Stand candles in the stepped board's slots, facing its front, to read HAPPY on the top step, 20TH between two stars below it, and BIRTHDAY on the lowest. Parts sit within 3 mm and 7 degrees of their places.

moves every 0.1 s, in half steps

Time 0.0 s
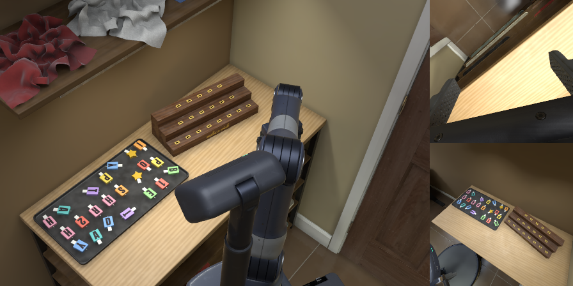C548 R554791492500600500409500459110e538704415

hold
R487496494502496501500
R468490483503490499500
R445482470504484499500
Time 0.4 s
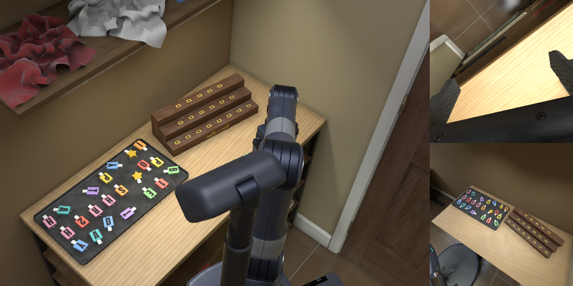C548 R549790490500600501411501454110e537704412

R429478461508480501500
R415474453512476502500
R404470448514474503500
R396468445515472505500
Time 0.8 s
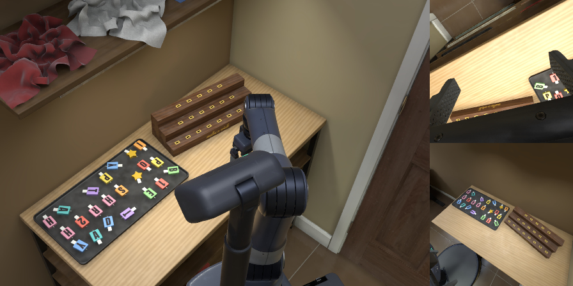C548 R530784480498599511421505439110e537705394

R398470446516470508500
R398470446516468510500
R402470447513468513500
R400470446510468514500
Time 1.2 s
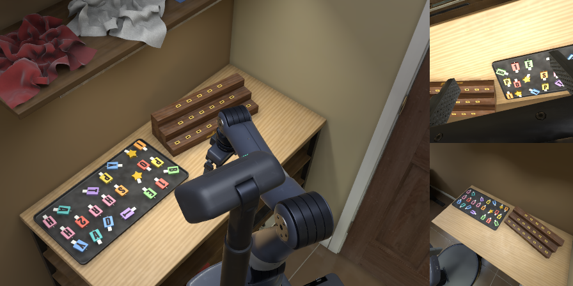C548 R508778468488597520437508423110e547709381

R400470446510468514500
R403472450506468515500
R412474455502472513500
R426478464501478511500
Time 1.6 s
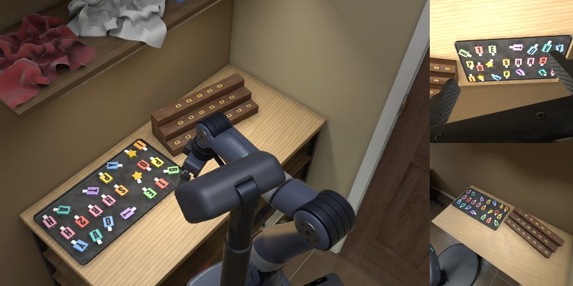C548 R488772458475595521454507412110e558711382

R440482471501480509500
R458488479500486506500
R474492489499492504500
R487494495
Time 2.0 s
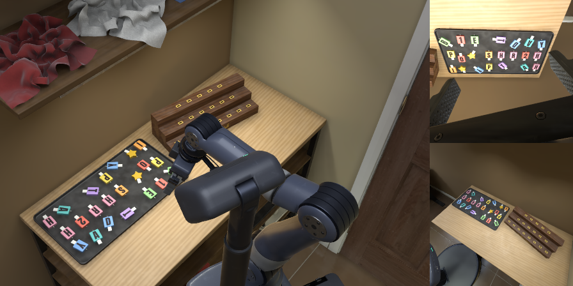C548 R480770454471594519461506408110e560710386

hold
hold
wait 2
R484516503499502497500
R465532505497504497460
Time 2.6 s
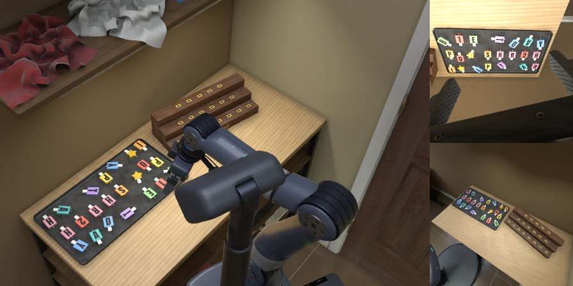C548 R479771454471594518461506408110e559709388

R446548509496504494460
R435558511494506492460
R421568513494506492460
R413574512496506494460
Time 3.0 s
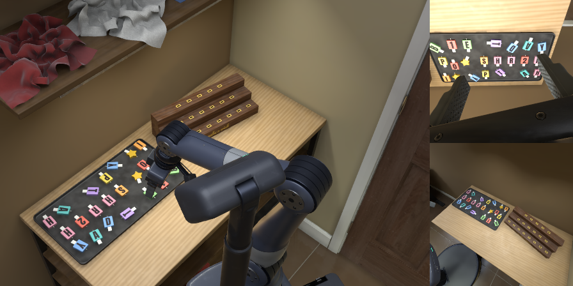C548 R465783456477596516458505410080e545705402

R411576512498508495460
R411578512499510496467
R409578513499510497500
R409580513500510500500
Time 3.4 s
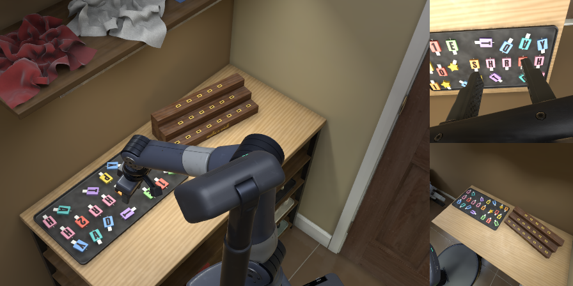C548 R445800459483597515452505413044e522705415

R409580513501510503500
R409580511502512505500
R411580512502512507500
R409582513504512508500
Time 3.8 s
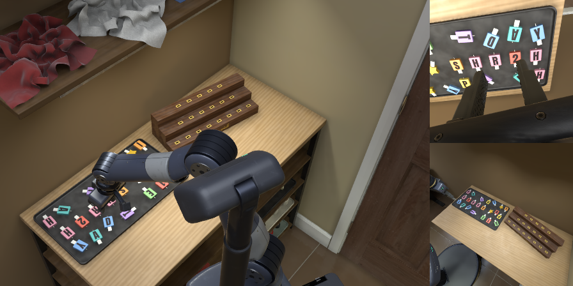C548 R425818461483597518444505417038e499713423

R411582514503512510500
R411584514502510511500
R413584514502510511500
R413586512502510513500
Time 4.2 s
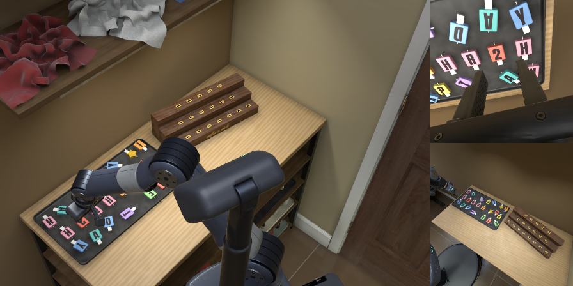C548 R406837464479595521437503422038e479727429

R425580510502508511500
R437572510501506509500
R453558507
R468546506
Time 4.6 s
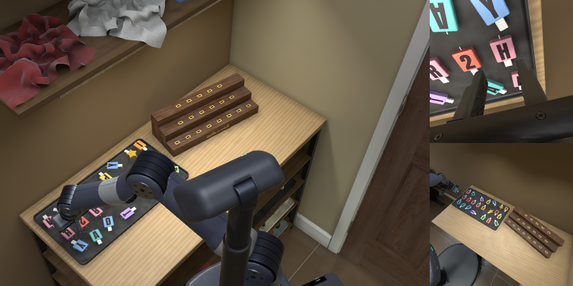C548 R391854466475594523434500425038e466742432

R484530503500498500500
R495518502
R499506502
hold
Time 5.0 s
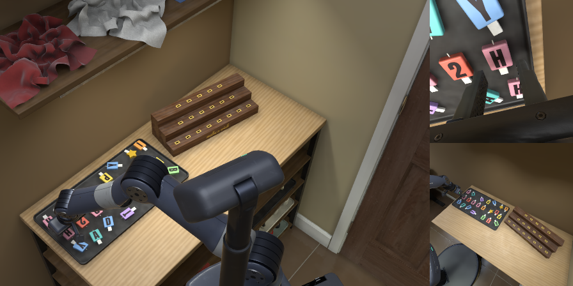C548 R389859467475594522434500425038e463747433

hold
hold
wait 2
R504496499
hold
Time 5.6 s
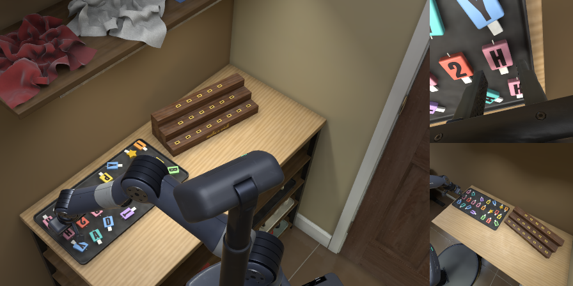C548 R389858467475594523434500425038e463746433

R503496499
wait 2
R504510501500502500500
R503522503498504499500
R501524503
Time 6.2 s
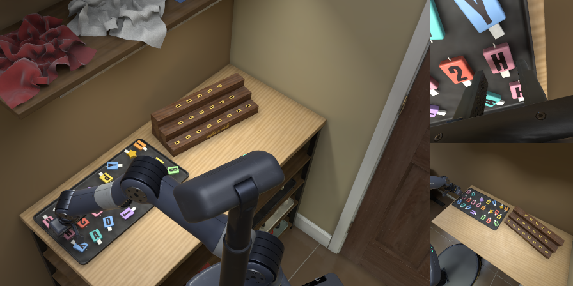C548 R389861467475594522433500426038e462748433

R502520501
R503520499
R503520499
R503512499
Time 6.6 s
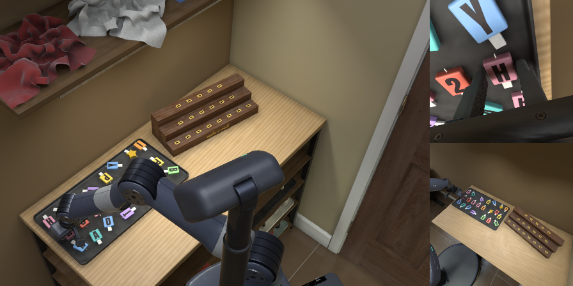C548 R389866467475594522433500426038e461751434

R503504499500500500496
hold
R502498501500500500496
R502498501500500500496
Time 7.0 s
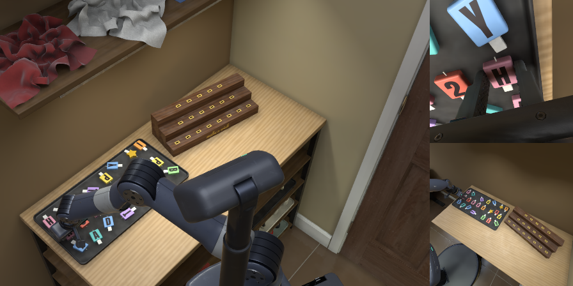C548 R389866467476594522433500426033e460751434

hold
R503498499500500500496
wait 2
R503496499
R503486499
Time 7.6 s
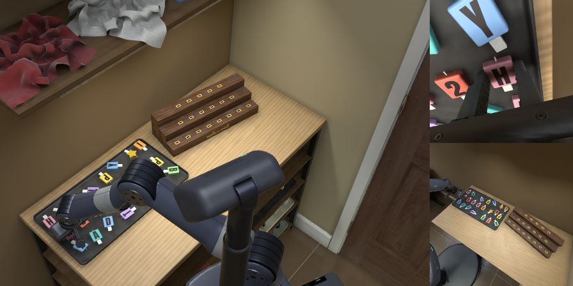C548 R389866467476594522433500426031e460751434

R502472501499502502500
R507466509492512506500
R517466519484524509500
R530466536476538513500
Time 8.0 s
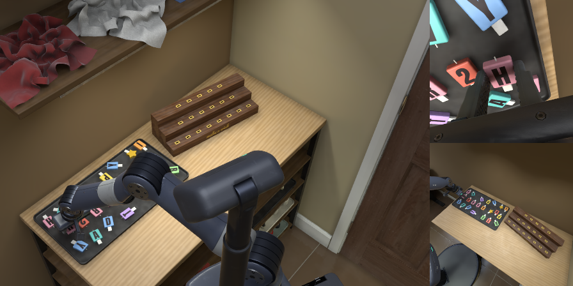C548 R392859470473595518424491435031e464747435

R541462552473548516500
R553460567470554519500
R560460576468558519500
R563462581468560519500
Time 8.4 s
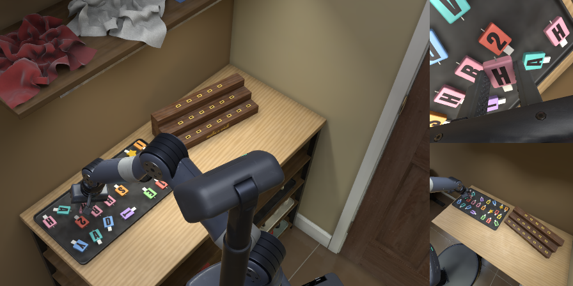C548 R403851485466594509408469476031e474739445

R564464584469560521500
R567466587473560522500
R567468587473560522500
R567468589475560523500
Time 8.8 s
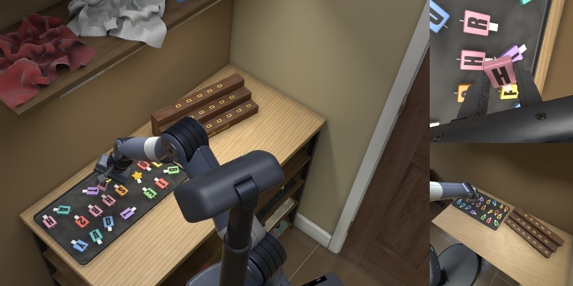C548 R417844504454588508416453527031e486735454

R569468589477560524500
R570468590476560526500
R571468594478560528500
R570470596479558529500
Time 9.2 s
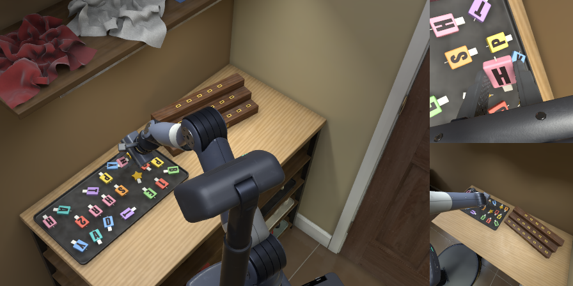C548 R432838524443580517448448567031e498732462

R570472596481558530500
R572472597483558532500
R570472596483556532500
R571472601484556535500
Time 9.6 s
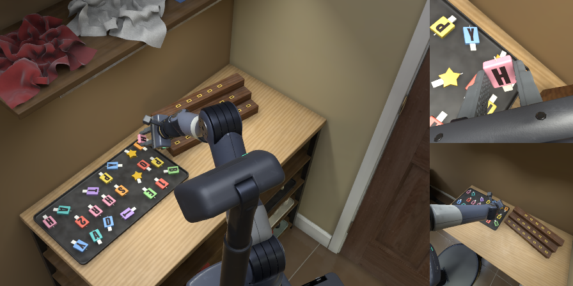C548 R448832546436569534494452588031e508733468

R571474601486554535500
R572474603487554538500
R572474605489554538500
R570478605490552541500
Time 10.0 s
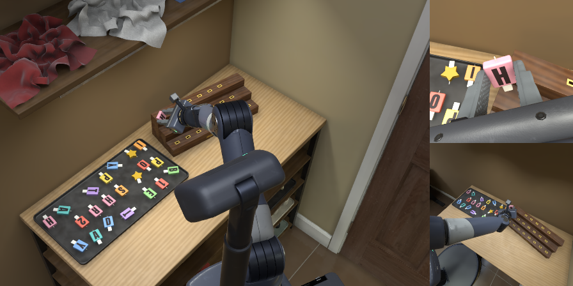C548 R463827568436554554542466584031e516737475

R566480603491550544500
R557482598492546542500
R545488585493538538500
R530496565495530534500
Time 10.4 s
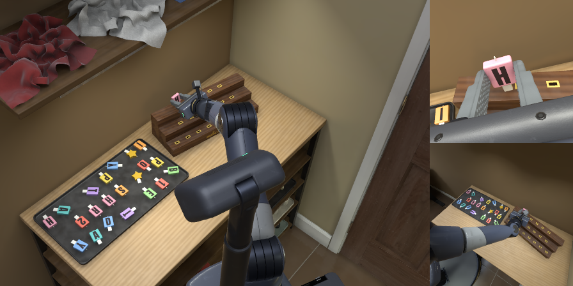C548 R475825588442540571573489567031e521745483

R518500546497524528500
R505502527498516518500
R498502512499508510500
R497500503499502504500
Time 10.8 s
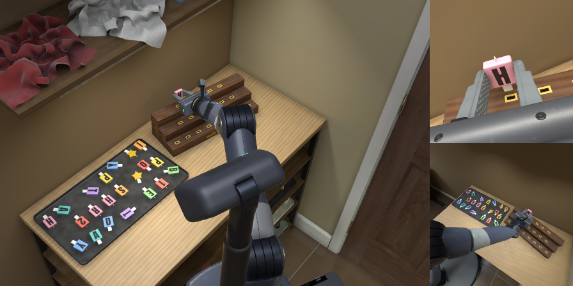C548 R476825594444534576581500559031e521750486

hold
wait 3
R501498496
R499498496
hold
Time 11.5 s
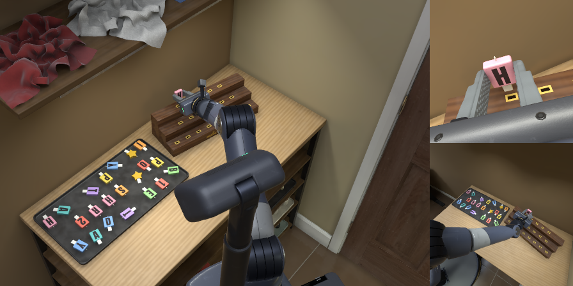C548 R476825594444534576580500559031e521750486

hold
hold
R500512500
R500526500500502500500
R500524500
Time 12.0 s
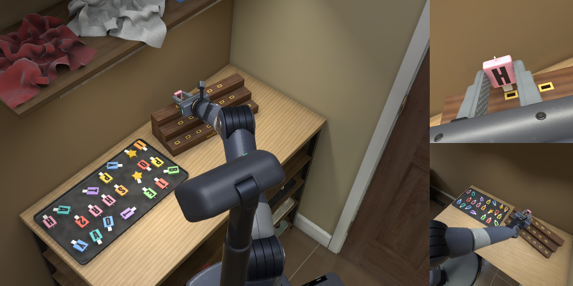C548 R476829594445535576581500559031e520752487

R501512498
R501508498
R501510498
R501510498
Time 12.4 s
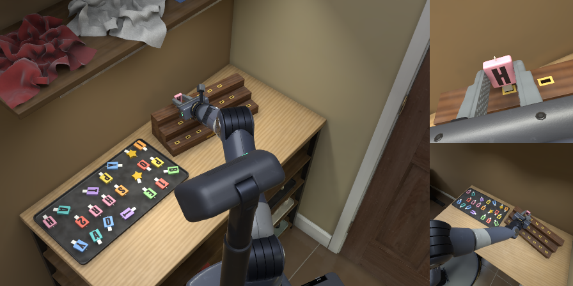C548 R476831594445535576581500559031e520754488

R503508499
R503504499
hold
R501498498
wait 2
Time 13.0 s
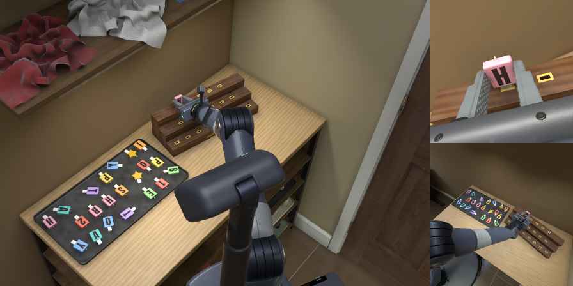C548 R476833594445535576581500559031e520755488

R501506498
R501512498
R501512498
R501508498501500503510
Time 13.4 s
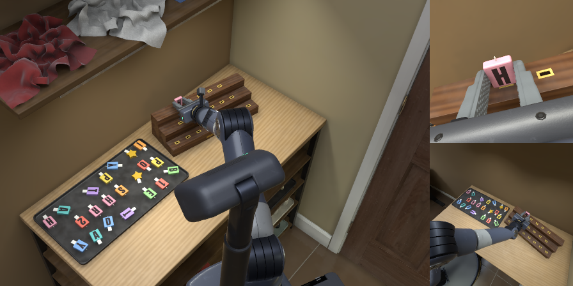C548 R476835594445534576581500559031e520756489

R501504498501500503506
R503502499500500500500
hold
R503496497
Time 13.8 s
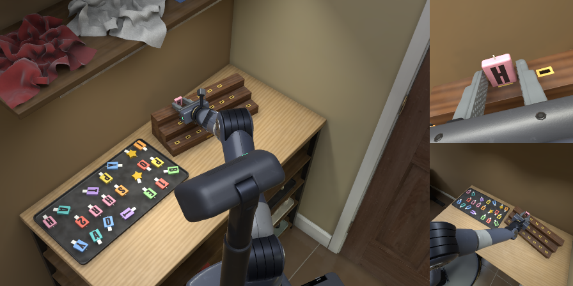C548 R476836594445534576581500559037e520757489

R508488490
R513482481501498498500
R508482471506490487500
R498486463510480476500
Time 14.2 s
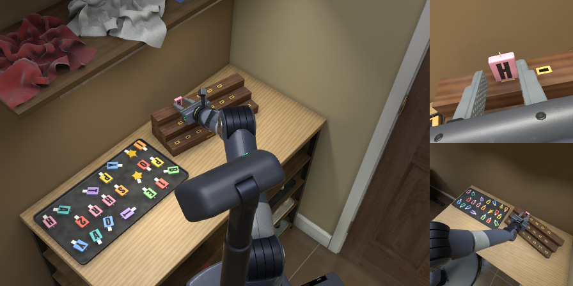C548 R477833589443535574577493563037e521753487

R477492450516468465500
R459496435521460458500
R443502421524452455500
R433506413526444454500
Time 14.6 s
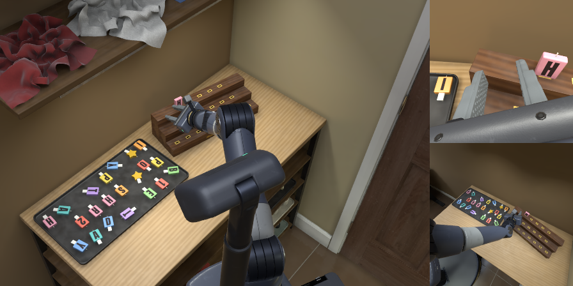C548 R467833575434544560546461580037e519746483

R427510411526440454500
R423510412528440457500
R421514411530438462500
R422514414531436464500
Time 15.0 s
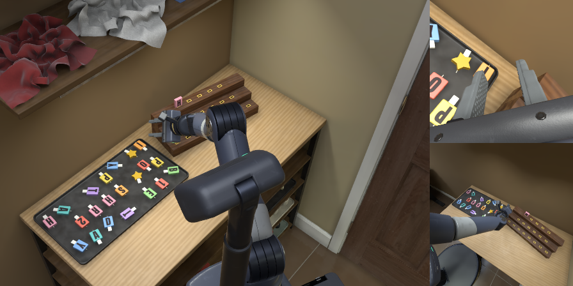C548 R450836556427556539493437577037e513742478

R424516414531436466500
R423516416532436469500
R423516418533436471500
R423516418533436473500
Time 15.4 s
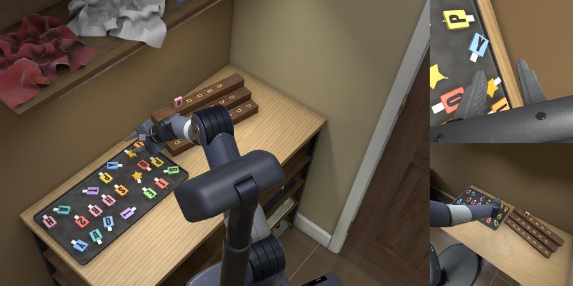C548 R433839539428567518446429545037e504741474

R424518419534434476500
R426520421535434478500
R426520421537434479500
R427518424537434479500
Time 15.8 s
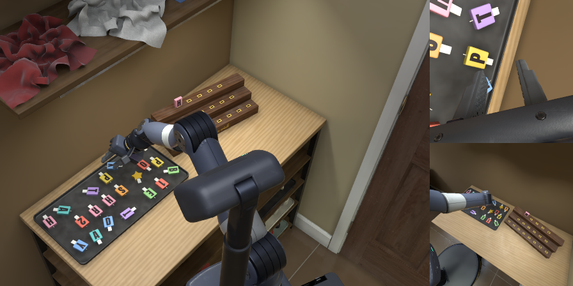C548 R415844522435576502424436492037e493744469

R428520426536434481500
R429522429536436483500
R429522429538434483500
R433524430537434485500
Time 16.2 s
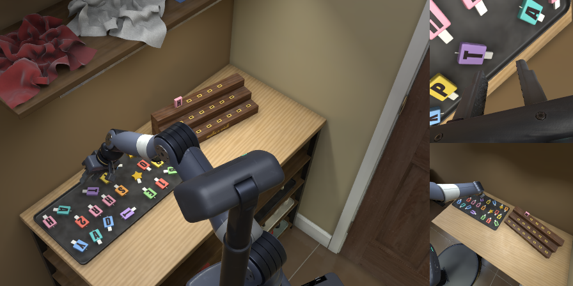C548 R399849507448585495434456439037e481748463

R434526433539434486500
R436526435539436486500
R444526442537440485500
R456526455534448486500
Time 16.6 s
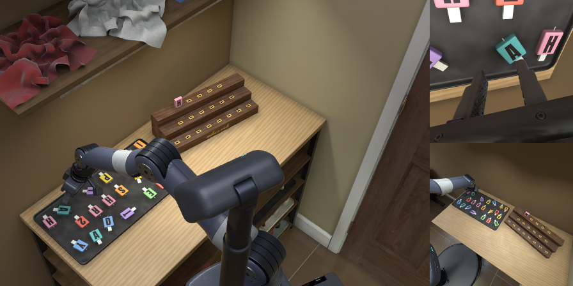C548 R386856494460592498468484407037e469755455

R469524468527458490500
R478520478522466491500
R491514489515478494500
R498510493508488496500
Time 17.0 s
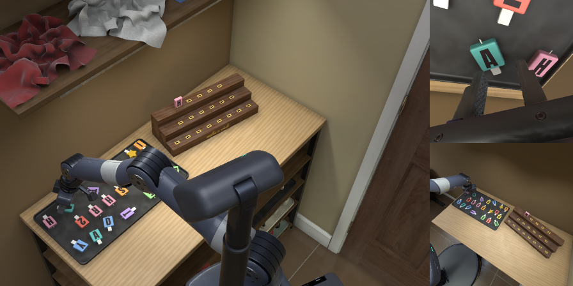C548 R381860490466594503489499401037e464760451

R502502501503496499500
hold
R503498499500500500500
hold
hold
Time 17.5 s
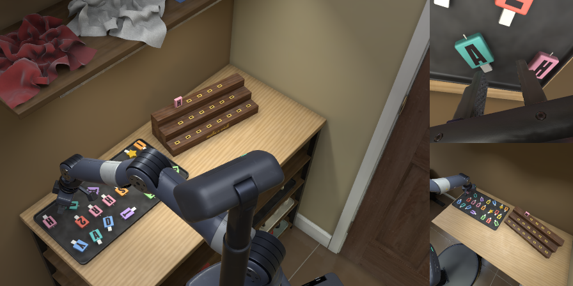C548 R381861490466594503491500400037e463761451

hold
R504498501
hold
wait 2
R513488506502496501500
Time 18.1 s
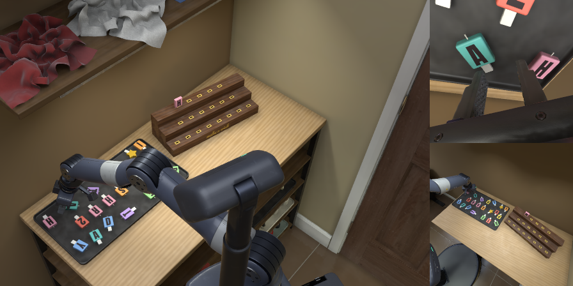C548 R381861490466594503491500400037e463761451

R522480516502490501500
R528486522500490500500
R529502521498490499500
R520508515500492500500
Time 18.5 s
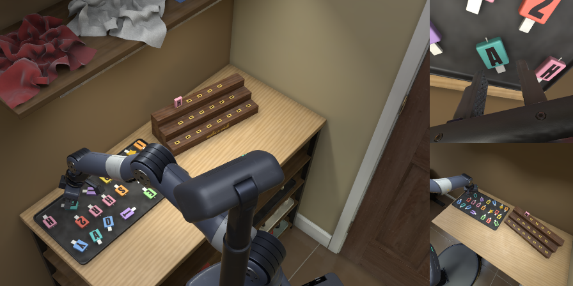C548 R387859494466594501498500400037e466759454

R509508505500496500500
R504504501
R502500501
hold
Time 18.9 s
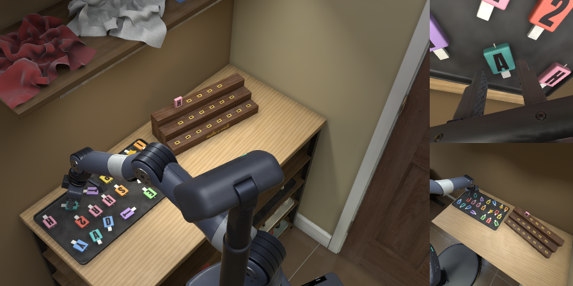C548 R387860495466594500500500400037e466759455

R503498499
R503500499
R501510498
R501522498
R500524500500498500500
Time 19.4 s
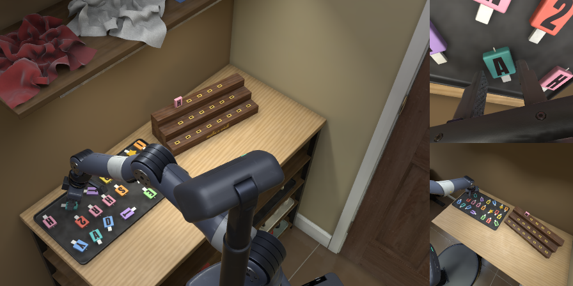C548 R387863495466594500499500400037e466761455

R502520501
R503514499
R503504499502500501496
hold
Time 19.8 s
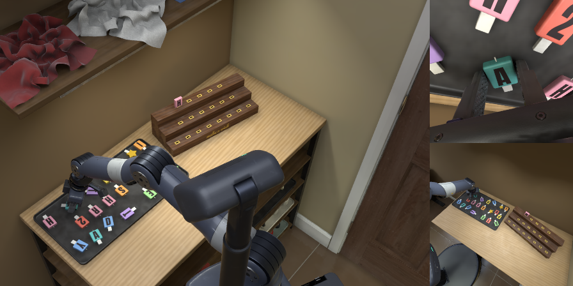C548 R387867495466594500500500400037e465763455

hold
R502498501500500500496
hold
R503498499500500500496
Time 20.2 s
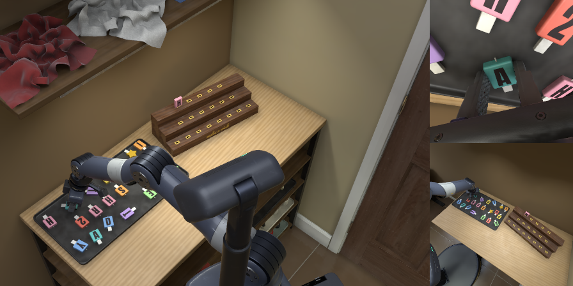C548 R387867495466594500501501400031e465764455

R501496498
R501484498
R503470499497504501500
R509460505492514506500
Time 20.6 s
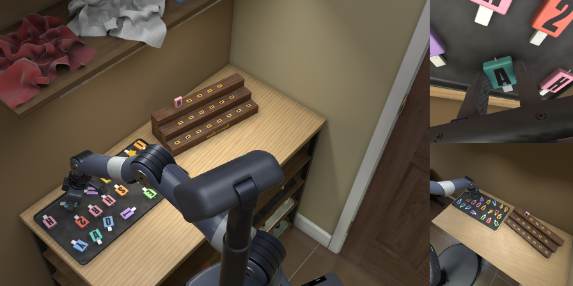C548 R387863495466594500498499400031e465762455

R517456512486528510500
R531452526477542511500
R544450538472554514500
R558450554468564514500
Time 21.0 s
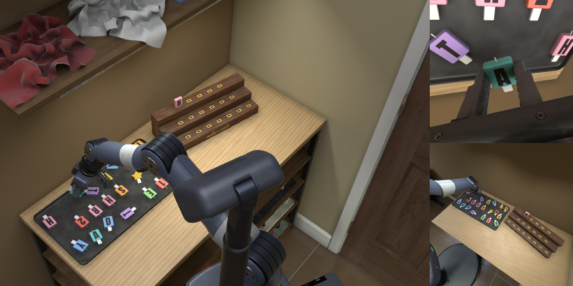C548 R394853502456590498465480408031e473753458

R568452560463568515500
R574456568462572517500
R575462570462572517500
R579464572464570517500
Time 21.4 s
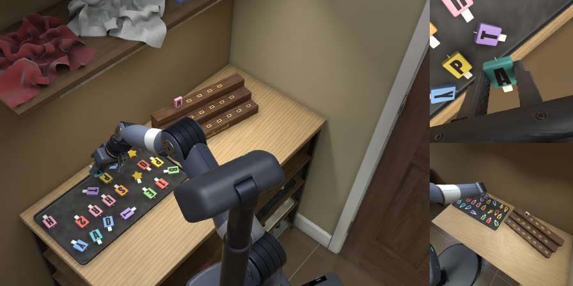C548 R410844517445583500429453448031e485745464

R579466572464570517500
R579468576464570519500
R581470579465570522500
R583472579467570522500
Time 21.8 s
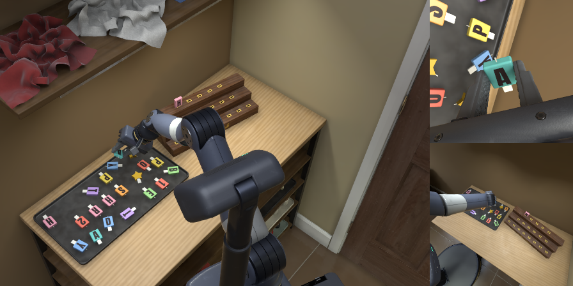C548 R428838533435575511425434504031e498740470

R581474577466568524500
R583476579466568526500
R584476582467568529500
R582476581468566531500
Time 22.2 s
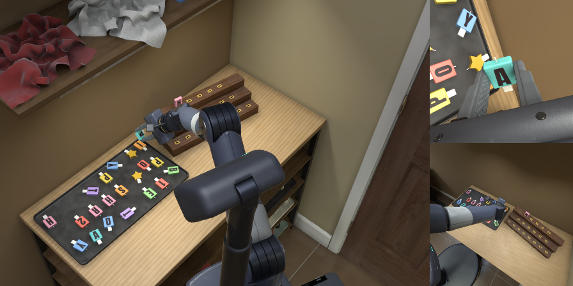C548 R446832551430566528455429555031e508739474

R585478584467566533500
R583482586469564534500
R583482586470562538500
R580482587471562541500
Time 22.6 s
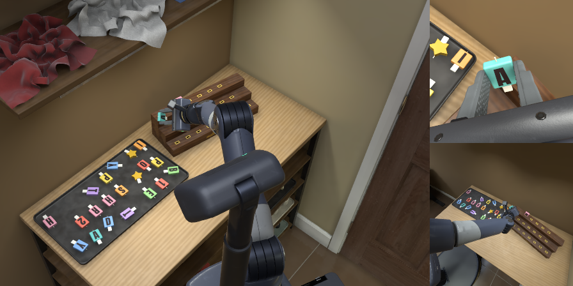C548 R464829570431555547508441580031e518741479

R583484590472562545500
R579488591473560548500
R575490589474558550500
R563496581477550549500
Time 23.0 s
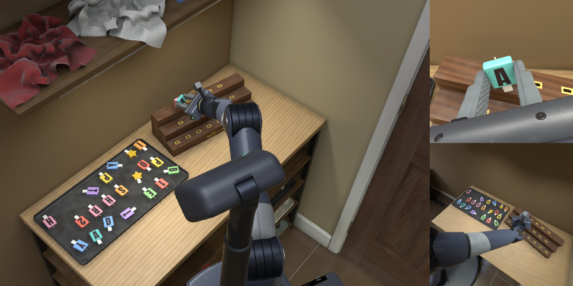C548 R481827589439543566560471575031e524747484

R550500570480542546500
R530504555485534537500
R514506539490524530500
R501506522493514519500
